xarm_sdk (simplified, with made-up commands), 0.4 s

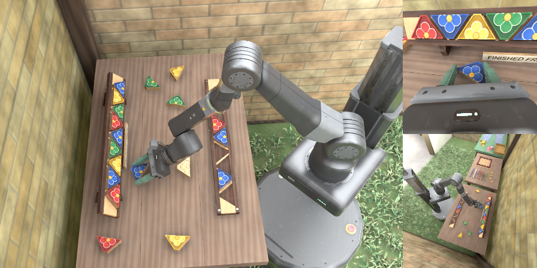R 531 -473 24, 69 -47 -55, -56 -83 0, 62. Base. Camera 845 130 1264, -39 -37 -84, -68 73 0
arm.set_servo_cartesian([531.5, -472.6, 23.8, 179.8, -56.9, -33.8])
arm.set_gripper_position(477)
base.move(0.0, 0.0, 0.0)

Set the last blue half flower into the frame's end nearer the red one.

arm.set_servo_cartesian([525.5, -473.2, 47.8, 179.8, -56.9, -33.5])
arm.set_gripper_position(403)
base.move(-0.2, 0.0, 0.0)
